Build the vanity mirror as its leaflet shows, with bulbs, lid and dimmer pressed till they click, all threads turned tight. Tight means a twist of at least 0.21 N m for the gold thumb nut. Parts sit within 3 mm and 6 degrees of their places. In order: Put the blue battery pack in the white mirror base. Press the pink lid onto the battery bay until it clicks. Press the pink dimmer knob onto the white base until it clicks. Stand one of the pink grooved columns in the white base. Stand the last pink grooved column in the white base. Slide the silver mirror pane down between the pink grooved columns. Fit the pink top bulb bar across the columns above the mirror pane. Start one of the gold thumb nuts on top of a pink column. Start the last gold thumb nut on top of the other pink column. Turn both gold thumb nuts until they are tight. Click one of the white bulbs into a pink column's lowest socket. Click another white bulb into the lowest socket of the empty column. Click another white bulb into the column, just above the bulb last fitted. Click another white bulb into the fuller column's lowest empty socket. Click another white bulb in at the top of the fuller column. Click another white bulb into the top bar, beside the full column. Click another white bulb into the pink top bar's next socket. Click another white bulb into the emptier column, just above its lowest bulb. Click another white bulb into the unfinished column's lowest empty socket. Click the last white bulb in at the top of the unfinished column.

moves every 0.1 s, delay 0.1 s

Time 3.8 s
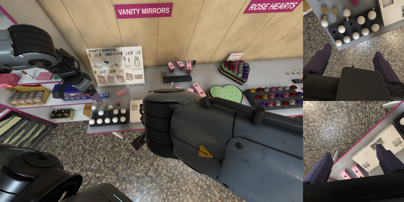C561 R507605277500600500413500549094e555499225 L424612321500600500587500451094e369524275 E529561

hold
R500498500 L500498500
R500492500e500492500 L500492500e500492500
R500484500e500483500 L500484500e500483500
R500477500e500478499 L500477501e500478499
R500475500e500478498 L500475500e500478498
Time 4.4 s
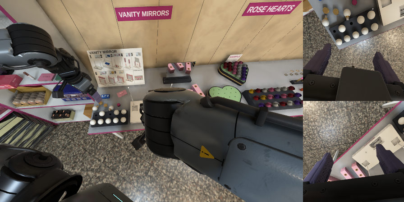C561 R507604276500600500413500549094e555498225 L424611321500600500587500451094e369524275 E529561

R500476500e500479498 L500476500e500478499
R500479500e500480500 L500479500e500480500
R500481500e500480501 L500481500e500480500
R500481500e500480501 L500481500e500480500
R500480500e500480500 L500480500e500480500
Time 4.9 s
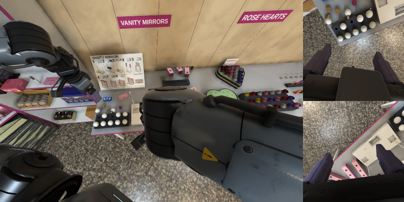C561 R507603276500600500413500549094e555498224 L424611321500600500587500451094e369524274 E529561

R500481500e500481501 L500481500e500481500
R500486500e500482503 L500486500e499483502
R500494500e499489504 L500494500e499490503
hold
hold
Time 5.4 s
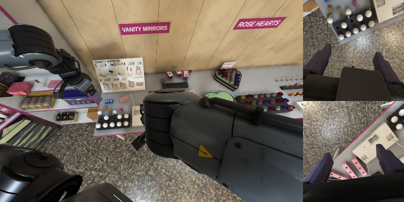C561 R507605276500600500413500549094e555499226 L424613321500600500587500451094e369525275 E529561

hold
hold
hold
L501500501
L503501503501502499500
L506503505502505498500
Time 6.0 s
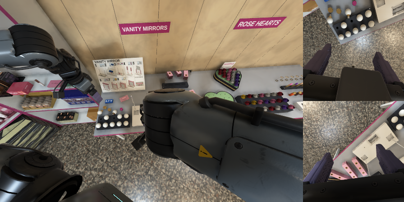C561 R507605276500600500413500549094e555499225 L425613322501600500586500450094e369525275 E529561

L510505508504508497500e496511505
L515507512505511495500e494516508
L518508514507513494500e494519509
L522508517508514493500e494522510
L526508519510516493500e494526512
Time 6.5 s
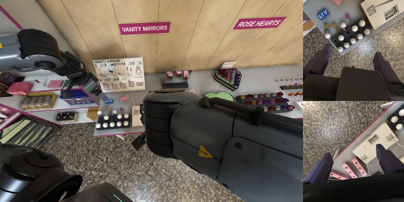C561 R507605276500600500413500549094e555499225 L433616328511599510574498432094e366533280 E529561

L529507521512517492500e492530511
L531506523514518491500e493534511
L533504524516518491500e493538510
L534501526518516491500e496540510
L534499527520514491500e496544508
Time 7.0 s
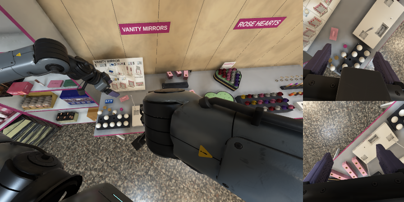C561 R507605276500600500413500549094e555499225 L450619341533590529548510413094e363552286 E529561

L531495528521513492500e498549507
Re500499499 L528493529522510493500e499552504
L522492531523507494500
L517489531524504495500e503555497
L507490531523499498500e505556494
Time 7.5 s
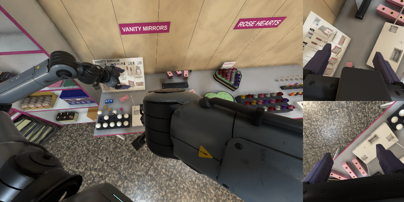C561 R507605276500600500413500549094e555499225 L464615358550567555536542417094e363579287 E529561

L498491530521495500500e508556491
L490493530520493502500e511555487
L480496529518490505500e513553484
L471497527515486507500e516550482
L463497525513484509500e519547481
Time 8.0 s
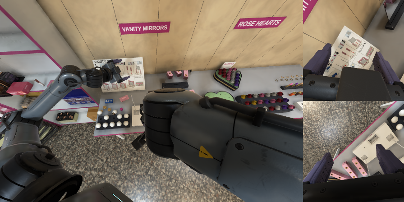C561 R507605276500600500413500549094e555499225 L456612374535545582543570443094e370608280 E529561

L457500522509482512500e521544482
L452505516504481513500e524540484
L452510509500482513500e524535483
L453518502495484513500e524531483
L456524495491485512500e523527484
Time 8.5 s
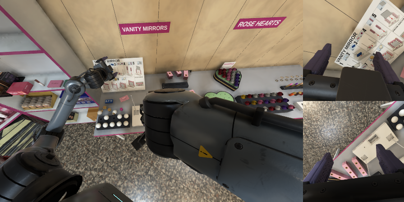C561 R507605276500600500413500549094e555499225 L428619381493547588539583459094e383630270 E529561

L460528490488486511500e522523485
L466531485485489510500e522521486
L472531481484491508500e520517487
L477531479484493506500
L481530478484495504500
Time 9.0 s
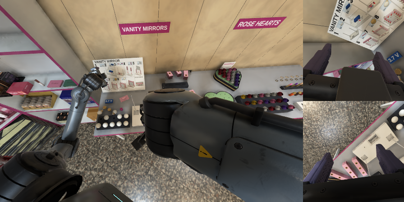C561 R507605276500600500413500549094e555499225 L412635372471565570535575444094e395641262 E529561

L487526479485496503500e515510491
L491523481487498502500e510506492
L493519483489499502500
L496515486491499501500
L498511491494499500500
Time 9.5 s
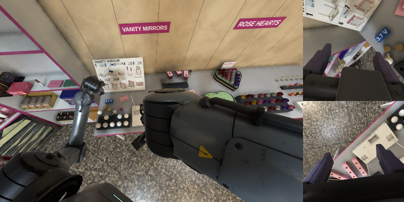C561 R507605276500600500413500549094e555499225 L407647362466578552535562429094e403646258 E529561

L499506495496499500500
hold
L500500500500500500500
hold
hold
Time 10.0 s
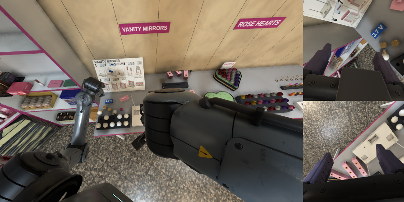C561 R507605276500600500413500549094e555499225 L407648360466580549535559428094e404646257 E529561

hold
R499500500
R497501500500500501500
R494502501500500502500
R491503501501501504500
R488504501501501505500e510508507
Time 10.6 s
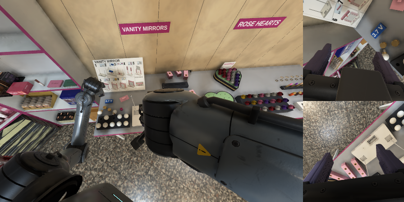C561 R504606277497600501413497550094e556500226 L407648360466580549535559428094e404646257 E529561

R486505500501501506500e511510510
R483505501501502507500e511511510
R479504501500503509500e512512511
R476504501500503510500e514515512
R474503501501504511500e515517513
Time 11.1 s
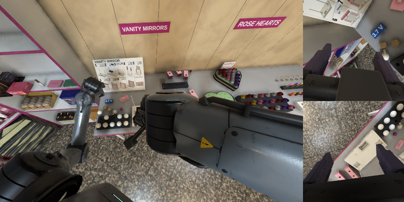C561 R494608277482598502417484553094e562506232 L407648360466580549535559428094e404646257 E529561

R472502501501505513500e517520514
R470499501500506515500e518522515
R468497502500507516500e518525515
R467494503499508517500e518528514
R468491503498510518500e519531514
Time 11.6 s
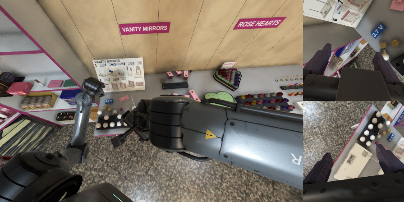C561 R477607278456590506432462563094e571519240 L407648360466580549535559428094e404646257 E529561

R469488505498512519500e520534514
R470484507497513520500e520537513
R472480509495514522500e520539510
R476477512494515523500e520542508
R481475515493517523500e519546507
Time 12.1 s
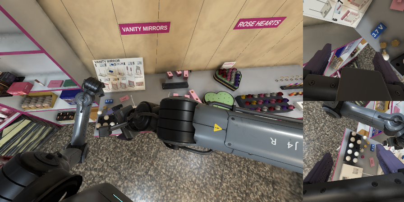C561 R461598283427567515469448580094e582539247 L407648360466580549535559428094e404646257 E529561

R486473518492518524500e517549505
R493472522491519524500e518548501
R501472526489521525500e515549498 L500500500
R509474530487522525500e514553496
R516477532486523526500e512555492
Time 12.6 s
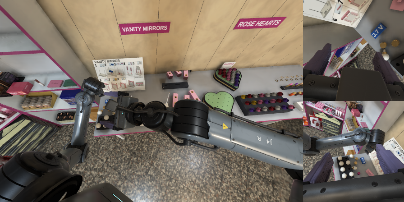C561 R459583296414534537524464590094e590566247 L407648360466580549535559428094e404647257 E529561

R524482535485523526500e511554488
R533488536484524526500e507552485
R541494536483525525500e507553481
R548502535483525525500e504551478
R553511533482526525500e502549475
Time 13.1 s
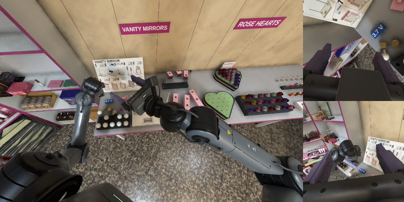C561 R479578315428511568569514571094e595595238 L407648360466580549535559428094e404647257 E529561

R558519530481526524500e500547472
R562527526482526524500e498545469
R565535520482527523500e498542467
R567542513481527522500e496538465 Le498500500
R567548506481527521500e494535463
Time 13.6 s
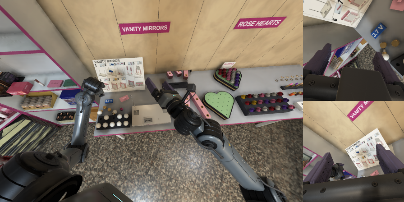C561 R513594328464516592574565517094e594619220 L407648360466580549535559428094e404646257 E529561

R565553498482527520500e493532462
R563556491483527518500e493528461
R561558484483526516500e492524462
R558559477483526515500e492521462
R553558471484526514500e492518463
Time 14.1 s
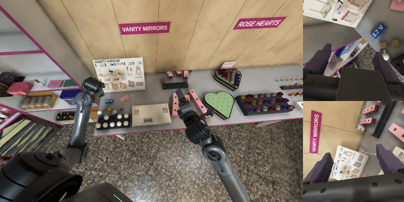C561 R548626321502542591542582461094e590634198 L407648360466580549535559428094e404646257 E529561

R549556466485525513500e492514463
R545554461485524511500e492511464
R541551458486523509500e492509466
R536547456487522508500e493506468
R531542455488521507500
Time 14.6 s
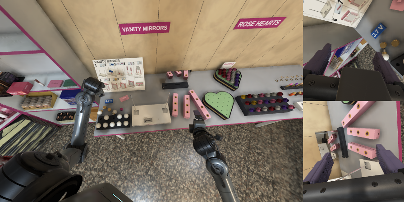C561 R574657296529569566496570429094e586640178 L407648360466580549535559428094e404646257 E529561

R528537455488520506500
R524533456489518504500
R520529458490516503500
R518524461491515503500
R515521464492513502500
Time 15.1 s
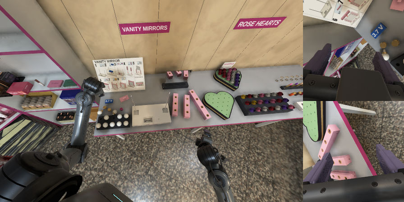C561 R585673275540581542469556423094e582640164 L407648360466580549535559428094e404646257 E529561

R512518467493511501500
R511514471494510501500
R508511476495509501500
R505509481496507501500
R505506486497505500500
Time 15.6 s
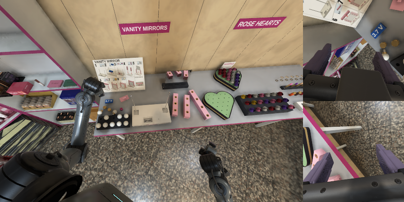C561 R590680260544586526454547425094e581639156 L407648360466580549535559428094e404646257 E529561

R503504490498503500500e497500496
R502502495
hold
hold
L492515504503489493474
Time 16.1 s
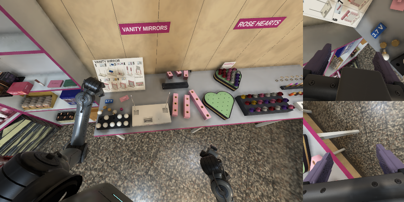C561 R591681257545586523452545425094e580639155 L407648360466580549535559428094e404646257 E529561

L484530508506478485500
L480536509508470481500
L482536508508465479500
R500500500 L485531506508463479500
L489526505507462479500
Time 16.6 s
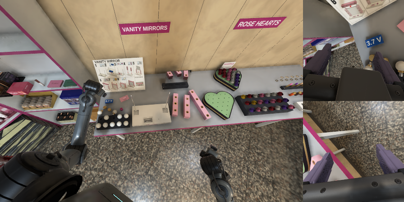C561 R591682257545586523452545425094e580639155 L398666365469586541585545471094e404647256 E529561

L493521503506462480500
L496517501505462480500
L499513500503461481500
L502511499502461482500
L505509499501461484500
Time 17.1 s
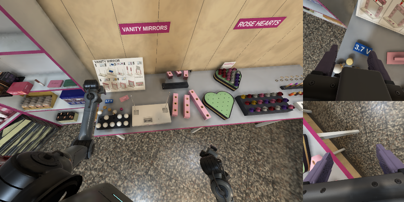C561 R591682257545586524452545425094e580639155 L396675365477593528590509543068e411647263 E529561

L507509498500461484500
L508510498499460485500
L509513499497460486500
L508518500495461487500
L507523502495461488500
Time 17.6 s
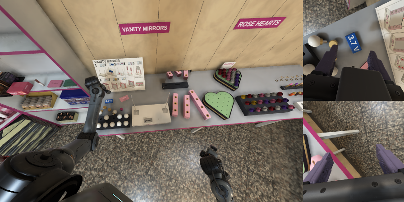C561 R591682257545586524452545425094e580639155 L400683365489599510535494594068e416645273 E529561

L505529504494464489500
L503531505494471491500
L501520504496483495500
hold
hold
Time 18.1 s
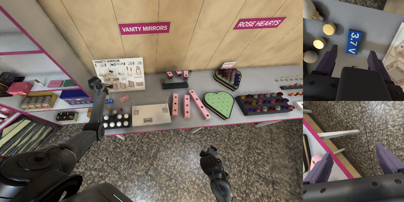C561 R591681257545586524452545425094e580639155 L401694367500600500491500600068e422641282 E529561

hold
L501512500500500501488
L501525500
L501528500
L500524500501500500500
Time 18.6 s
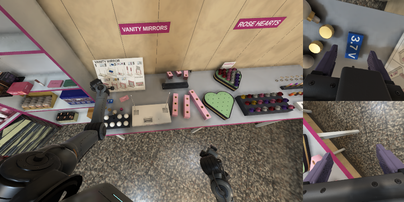C561 R591682257545586523452545425094e580639155 L402704367499600500491500600068e425641283 E529561

L500515500
L500507500
hold
hold
L500500500500500500460
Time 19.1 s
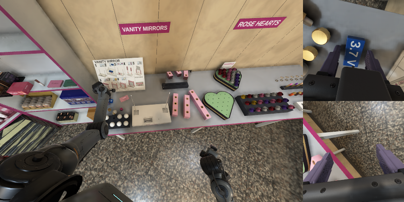C561 R591682257545586524452545425094e580639155 L402707367499600500491500600056e427641283 E529561

L500500500500500500460
L500500500500500500460
L500500500500500500490
L500498500500500500490
L500490500500500500490
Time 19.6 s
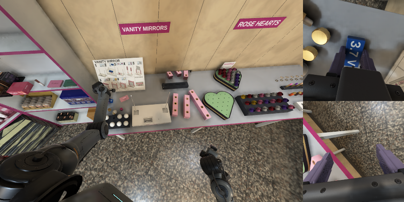C561 R591682257545586524452545425094e580639155 L402707367499600500491500600035e427641283 E529561

L501481497
L507475484502501499500
L515473470505502499500
L522476461506503499500
L527478460505503499500
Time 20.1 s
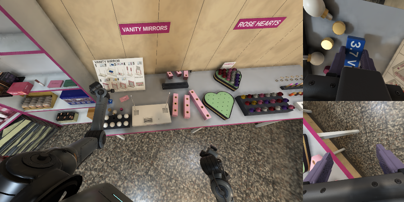C561 R591682257545586523452545425094e580639155 L407694355500600507494493600035e423648267 E529561

L531479463504502499500
L535482465504502499500
L539487466504502498500
L543490468503501498500
L545494472502501499500
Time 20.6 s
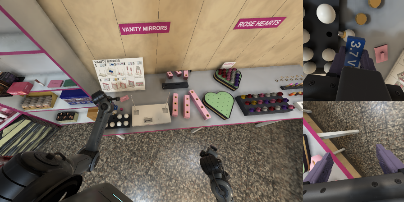C561 R591682257545586523452545425094e580639155 L428685336502599515497485599035e416652246 E529561

L546497475
L548500478
L549503480
L550505483
L551507486499500500500
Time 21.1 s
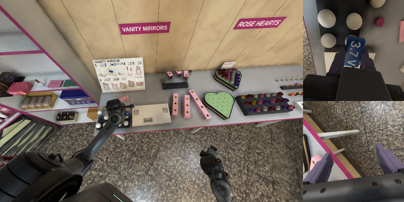C561 R591682257545586523452545425094e580639155 L454685324503599516497484599035e410650244 E529561

L552510489497499500500
L552511491496498500500
L552512494495498501500
L550514496494498501500
L548514498493497500500
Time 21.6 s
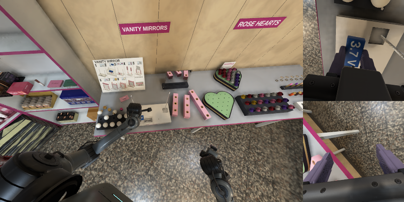C561 R591682257545586523452545425094e580639155 L482692319500600508495492600035e421651256 E529561

L542512499492497500500
L524507500495498501500
L507502500
hold
hold
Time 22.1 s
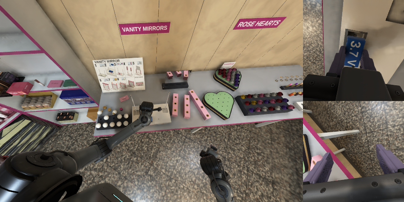C561 R591682257545586523452545425094e580639155 L493696319499600500492500600035e432651260 E529561

L500508500
L500516501
L500515500
L500508500
L500503501
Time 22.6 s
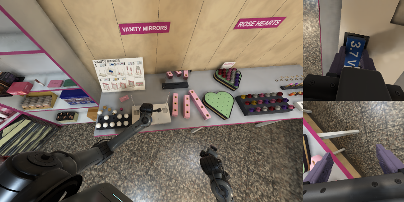C561 R591682257545586523452545425094e580639155 L493701319499600500492500600035e435651257 E529561

hold
L500500500
hold
L500500500500500500513
hold
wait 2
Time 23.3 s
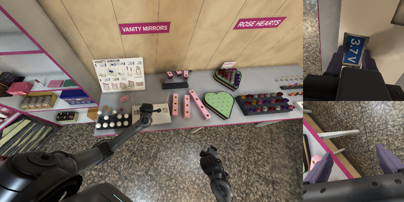C561 R591682257545586524452545425094e580639155 L493701319499600500492500600048e435651257 E529561

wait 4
L500499500
L500491500
L498480500501502500497
L488471500505513501500
L475466497509526502500
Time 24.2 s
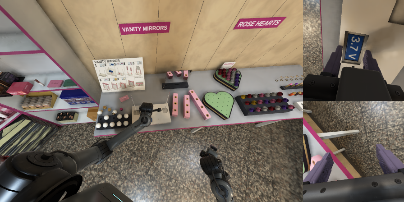C561 R591681257545586524452545425094e580639155 L493695319499600502496498600048e429651260 E529561

L463470497510534503500
L456477500509537505500
L453486504508538507500
L451493508506537508500
L450499511503537508500
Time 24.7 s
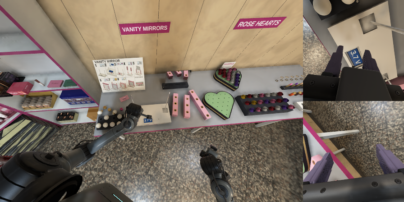C561 R591682257545586524452545425094e580639155 L471682320498598520559485580045e407649250 E529561

L451503515502537509500
L453507519501537509500
L455510523500538509500
L459513527498538510500
L463514531497539510500
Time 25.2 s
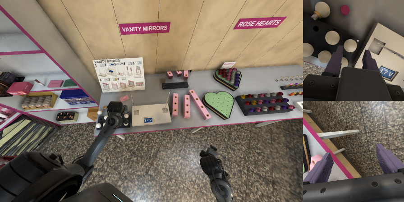C561 R591682257545586523452545425094e580639155 L442686331499597522599498513045e419652235 E529561

L469514537496540508500
L476515541494539507500
L485513545493538507500
L492511548493537505500
L501509548493535503500
